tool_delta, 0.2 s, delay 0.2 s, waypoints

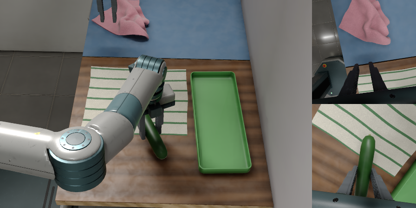R -9 1035 741, 0 100 0, 92 0 39, 39. L -153 940 1145, 0 100 0, 100 0 -4, 29. Base. Camera 1865, 1 77 63, 100 -1 0

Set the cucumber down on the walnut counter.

R504500499500500500494 L500500499 B500500500
